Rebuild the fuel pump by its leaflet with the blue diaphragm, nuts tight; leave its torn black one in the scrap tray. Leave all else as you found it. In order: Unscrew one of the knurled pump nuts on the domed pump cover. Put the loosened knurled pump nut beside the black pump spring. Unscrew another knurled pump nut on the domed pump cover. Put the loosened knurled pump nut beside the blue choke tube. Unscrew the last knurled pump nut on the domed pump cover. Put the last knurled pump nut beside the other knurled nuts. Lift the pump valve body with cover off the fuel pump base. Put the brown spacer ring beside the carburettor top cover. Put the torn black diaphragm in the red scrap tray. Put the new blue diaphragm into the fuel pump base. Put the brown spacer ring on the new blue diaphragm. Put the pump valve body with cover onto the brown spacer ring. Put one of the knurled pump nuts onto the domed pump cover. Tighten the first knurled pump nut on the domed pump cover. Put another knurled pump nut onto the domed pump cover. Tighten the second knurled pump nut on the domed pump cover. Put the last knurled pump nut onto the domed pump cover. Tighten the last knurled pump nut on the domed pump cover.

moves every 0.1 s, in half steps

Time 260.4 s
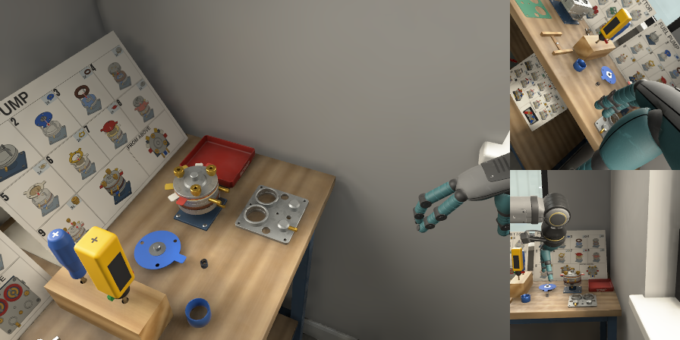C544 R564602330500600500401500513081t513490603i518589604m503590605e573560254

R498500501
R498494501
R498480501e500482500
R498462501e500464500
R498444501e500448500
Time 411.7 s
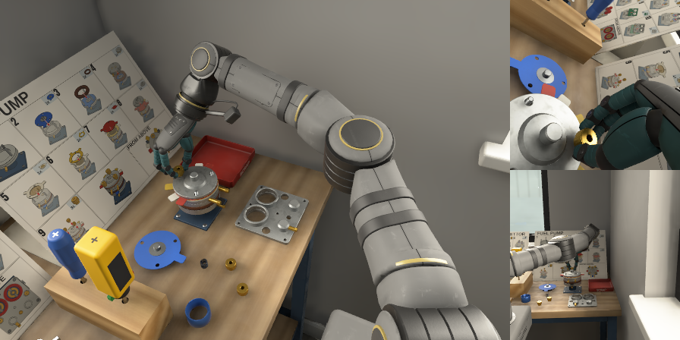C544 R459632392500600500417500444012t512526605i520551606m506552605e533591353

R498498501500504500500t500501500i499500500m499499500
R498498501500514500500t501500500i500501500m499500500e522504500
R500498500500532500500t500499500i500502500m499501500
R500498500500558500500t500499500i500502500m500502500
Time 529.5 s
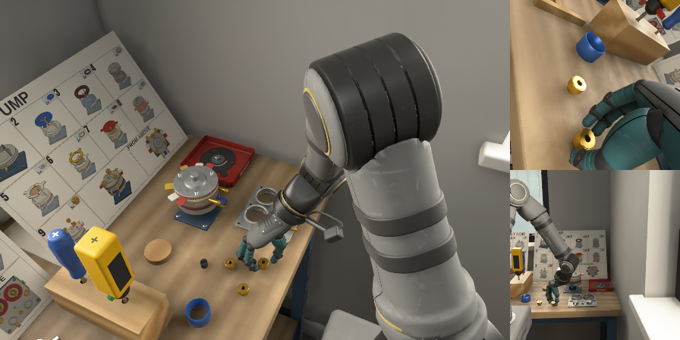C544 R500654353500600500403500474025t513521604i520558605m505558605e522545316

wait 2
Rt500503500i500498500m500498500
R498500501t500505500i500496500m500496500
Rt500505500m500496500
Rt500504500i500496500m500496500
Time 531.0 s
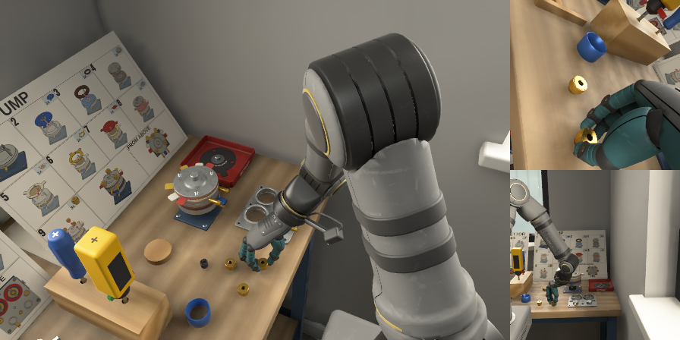C544 R500654352500600500403500474011t513529604i520553605m505553605e522545316

Ri499491497
hold
hold
R498480501
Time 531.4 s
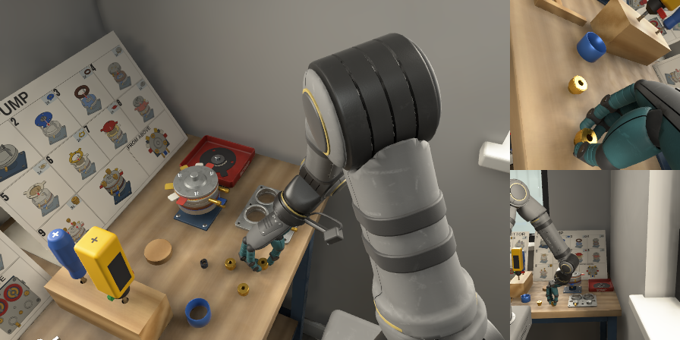C544 R500654352500600500403500474011t513528604i520552605m505552605e522545316

R497456504500496500500
R492430511500486500500
R484412523500472500500
R476406538500464500500
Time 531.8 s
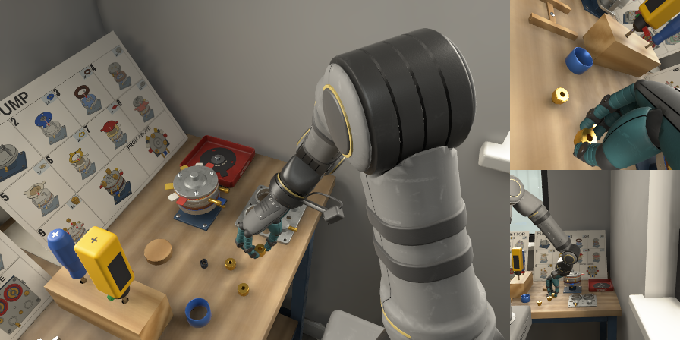C544 R499643354500600500406500466011t513528604i520552605m505552605e525542312

R468406553500458500500
R459414566499458498500
R452426576499456498500
R446442586500458500500
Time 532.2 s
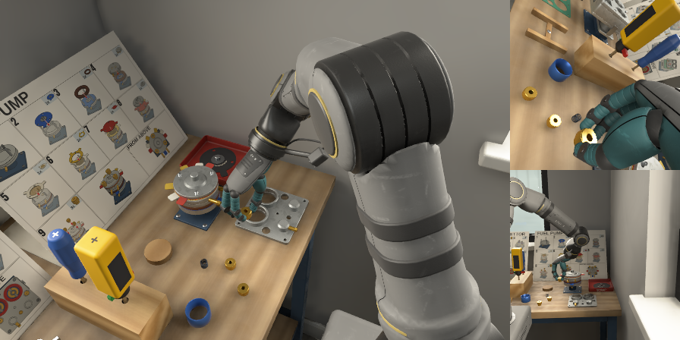C544 R492630365500600500417501445011t513528604i520552605m505552605e522543314

R440458593500458500500
R435474600500458500500
R434486603500456500500
R437498596499456503500
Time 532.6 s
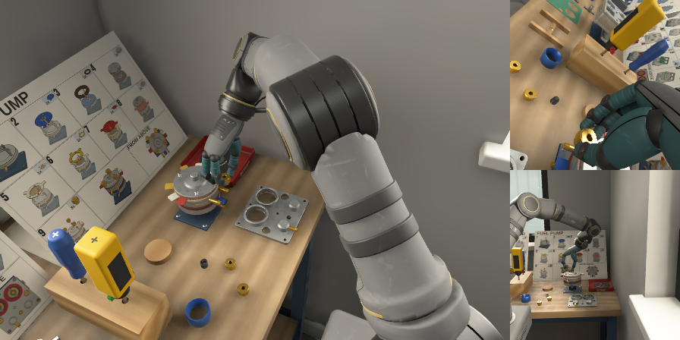C544 R482625381501600500432501426011t513528604i520552605m505552605e515555327

R444508587499456503500
R457520567501458502500
R470530548501460502500
R483526526501472502500
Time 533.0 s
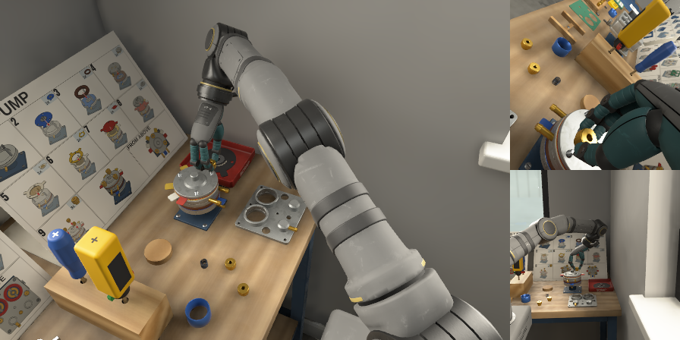C544 R475628392501600500452500412011t513528604i520552605m505552605e512577342

R492516511
R497504504501494502500
hold
hold
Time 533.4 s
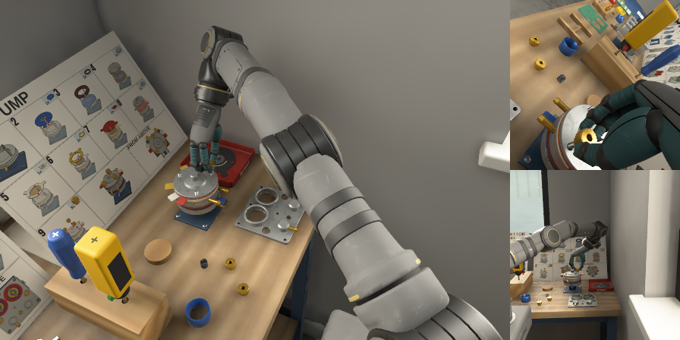C544 R475629393500600500456500410011t513528604i520552605m505552605e513584345

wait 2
R500506500
R500512500
R500516500
R500514500500504500500
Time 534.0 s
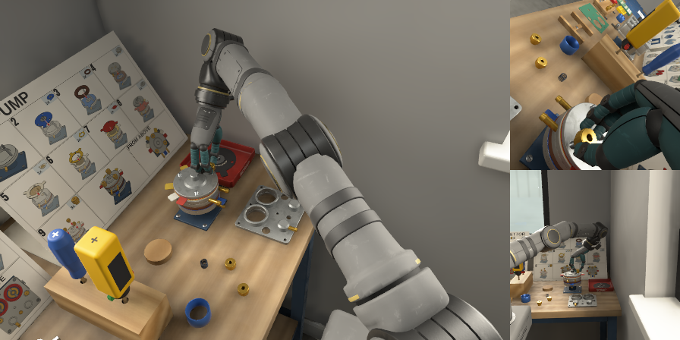C544 R475630393500600500456500410011t513528604i520552605m505552605e513584345

R500510500500532500500
R497504499500562500500e492412460
R497502499500592500500
R497502499500610500500
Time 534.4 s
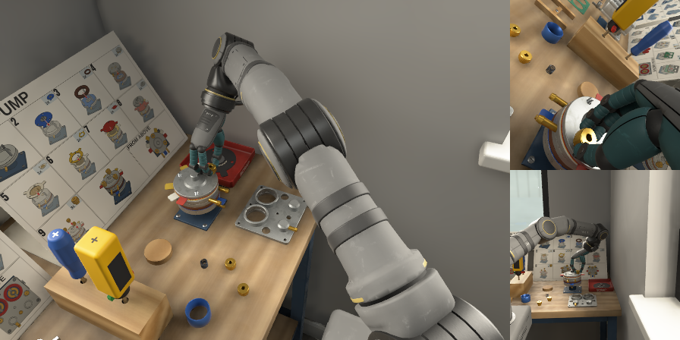C544 R475631393500600500434500425011t513527604i520551605m505551604e512574341

R497502499502624499500
R497502499502630499500
R498502501500632500500e503410410
R498502501500634500500
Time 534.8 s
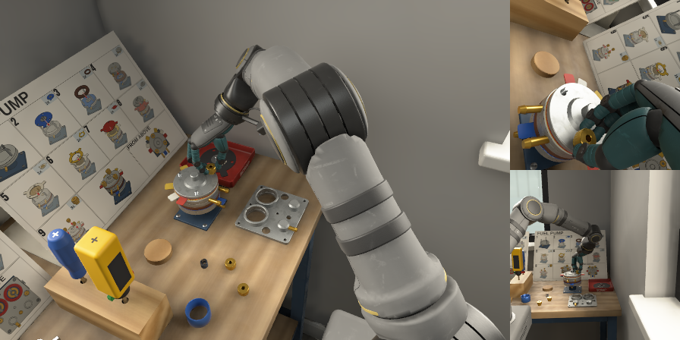C544 R475631392500600501401500484011t513527604i520551605m505550604e513557328

R498502501500634500500i499494498m500496498
R498502501500634500500
R500502500500634500500
R500504500501634497500e463484413
